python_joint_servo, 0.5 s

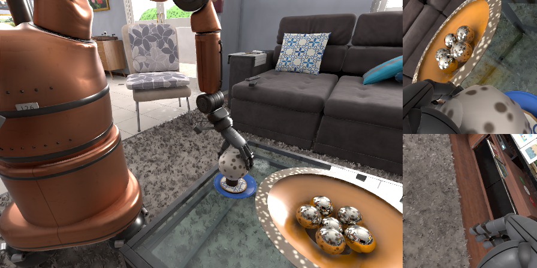R joints 18 90 32 110 29 -71 -60, 429 17 585, 0 0 -100, 100 0 0, 81, tips 13 -10 103, 18 89 104, 3 90 105, -11 90 102. L joints 74 75 -9 83 -35 -37 8, 196 599 464, 1 0 -100, -71 -71 0, 81, tips 13 14 101, 18 -93 102, 3 -92 104, -10 -88 102. Torso joints 7. Camera 729 413 849, -88 13 -45, 15 99 -1
right.servo_j([0.310, 1.573, 0.555, 1.924, 0.509, -1.234, -1.044])
right.gripper.move(0.081)
right.move_thumb(0.013, -0.010, 0.103)
right.move_index(0.018, 0.089, 0.104)
right.move_middle(0.003, 0.090, 0.105)
right.move_ring(-0.011, 0.090, 0.102)
left.servo_j([1.288, 1.304, -0.154, 1.454, -0.609, -0.640, 0.131])
left.gripper.move(0.081)
left.move_thumb(0.013, 0.014, 0.101)
left.move_index(0.018, -0.093, 0.102)
left.move_middle(0.003, -0.092, 0.104)
left.move_ring(-0.010, -0.088, 0.102)
torso.move(0.007)

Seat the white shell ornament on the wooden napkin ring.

left.servo_j([1.289, 1.317, -0.153, 1.438, -0.610, -0.637, 0.132])
left.gripper.move(0.080)
left.move_thumb(0.013, 0.018, 0.099)
left.move_index(0.018, -0.096, 0.100)
left.move_middle(0.003, -0.095, 0.103)
left.move_ring(-0.010, -0.091, 0.101)
